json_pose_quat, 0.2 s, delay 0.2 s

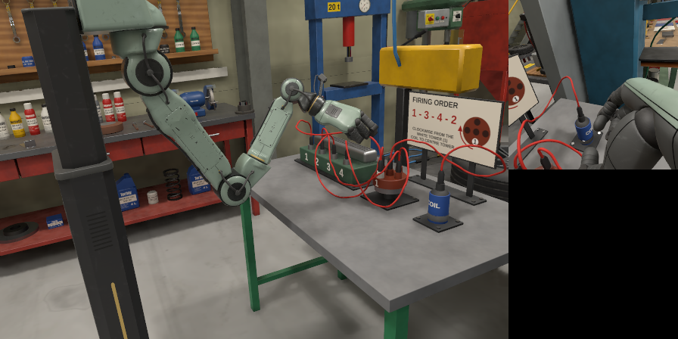R 668 -166 266, 68 0 -73, 5 -100 4, 15, tips 22 32 128, 23 81 131, 8 53 89, -14 49 80. Base. Camera -153 -1023 575, 43 85 -32, 88 -47 -8
{"arm": {"position": [0.668, -0.166, 0.266], "rotation": [0.010, 0.929, 0.028, 0.368], "gripper": 0.015, "thumb": [0.022, 0.032, 0.128], "index": [0.023, 0.081, 0.131], "middle": [0.008, 0.053, 0.089], "ring": [-0.014, 0.049, 0.080]}, "base": [0.000, 0.000, 0.000]}

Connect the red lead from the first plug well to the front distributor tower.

{"arm": {"position": [0.656, -0.175, 0.271], "rotation": [0.008, 0.928, 0.027, 0.371], "gripper": 0.016, "thumb": [0.022, 0.032, 0.129], "index": [0.024, 0.080, 0.131]}}
